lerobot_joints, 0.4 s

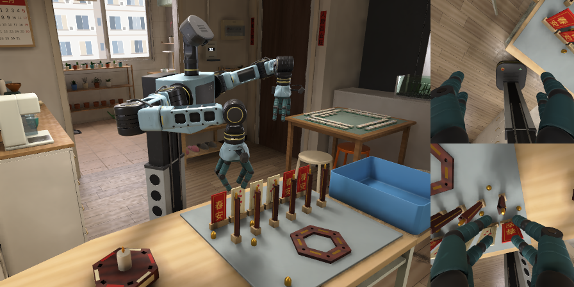R joints 102 90 -97 110 -88 94 -19, 396 -430 200, 0 0 -100, -77 -63 0, 30, tips 19 -23 131, 19 23 131, -19 23 131, -19 -23 131. L joints 108 41 -90 107 -73 97 -23, 430 130 291, 0 0 -100, 0 -100 0, 112, tips 19 66 131, 19 -66 131, -19 -66 131, -19 66 131. Torso joints 758. Base. Camera 677 -1262 620, -36 88 -32, 93 37 -1
{"right_j1.pos": 102.0, "right_j2.pos": 89.8, "right_j3.pos": -97.5, "right_j4.pos": 110.5, "right_j5.pos": -88.3, "right_j6.pos": 94.2, "right_j7.pos": -18.6, "right_grip.pos": 26, "right_thumb_x.pos": 18.6, "right_thumb_y.pos": -22.8, "right_thumb_z.pos": 130.7, "right_index_x.pos": 18.6, "right_index_y.pos": 23.0, "right_index_z.pos": 130.9, "right_middle_x.pos": -18.6, "right_middle_y.pos": 23.0, "right_middle_z.pos": 131.4, "right_ring_x.pos": -18.6, "right_ring_y.pos": -23.1, "right_ring_z.pos": 131.3, "left_j1.pos": 108.2, "left_j2.pos": 41.4, "left_j3.pos": -90.1, "left_j4.pos": 107.1, "left_j5.pos": -73.4, "left_j6.pos": 97.2, "left_j7.pos": -23.2, "left_grip.pos": 100, "left_thumb_x.pos": 18.6, "left_thumb_y.pos": 66.1, "left_thumb_z.pos": 131.0, "left_index_x.pos": 18.6, "left_index_y.pos": -66.1, "left_index_z.pos": 131.0, "left_middle_x.pos": -18.6, "left_middle_y.pos": -66.1, "left_middle_z.pos": 131.0, "left_ring_x.pos": -18.6, "left_ring_y.pos": 66.1, "left_ring_z.pos": 131.0, "t1.pos": 757.7, "forward.pos": 0.0, "left.pos": 0.0, "turn_left.pos": 0.0}

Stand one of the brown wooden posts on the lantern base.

{"right_j1.pos": 100.7, "right_j2.pos": 89.9, "right_j3.pos": -98.4, "right_j4.pos": 110.5, "right_j5.pos": -89.0, "right_j6.pos": 91.8, "right_j7.pos": -18.7, "right_grip.pos": 27, "right_thumb_x.pos": 18.6, "right_thumb_y.pos": -22.6, "right_thumb_z.pos": 131.0, "right_index_x.pos": 18.6, "right_index_y.pos": 23.4, "right_index_z.pos": 131.3, "right_middle_x.pos": -18.6, "right_middle_y.pos": 23.4, "right_middle_z.pos": 131.4, "right_ring_x.pos": -18.6, "right_ring_y.pos": -23.5, "right_ring_z.pos": 131.3, "left_j1.pos": 108.1, "left_j2.pos": 41.3, "left_j3.pos": -90.1, "left_j4.pos": 107.0, "left_j5.pos": -73.4, "left_j6.pos": 97.2, "left_j7.pos": -23.2, "left_grip.pos": 100, "left_thumb_x.pos": 18.6, "left_thumb_y.pos": 66.1, "left_thumb_z.pos": 131.0, "left_index_x.pos": 18.6, "left_index_y.pos": -66.1, "left_index_z.pos": 131.0, "left_middle_x.pos": -18.6, "left_middle_y.pos": -66.1, "left_middle_z.pos": 131.0, "left_ring_x.pos": -18.6, "left_ring_y.pos": 66.1, "left_ring_z.pos": 131.0, "t1.pos": 757.7, "forward.pos": 0.0, "left.pos": 0.1, "turn_left.pos": 0.0}
